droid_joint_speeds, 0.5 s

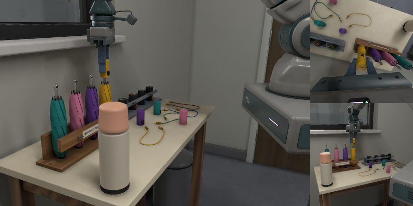R joints 7 37 0 89 0 54 -2, 622 -69 920, 1 0 -100, 8 100 0, 27. Torso joints 483. Base. Camera 472 770 1062, -1 -96 -29, -100 0 2

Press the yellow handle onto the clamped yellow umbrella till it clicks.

[0.01, 0.00, 0.00, 0.00, 0.00, 0.00, -0.01, 0.53, 0.002, 0.000, 0.000, 0.000]
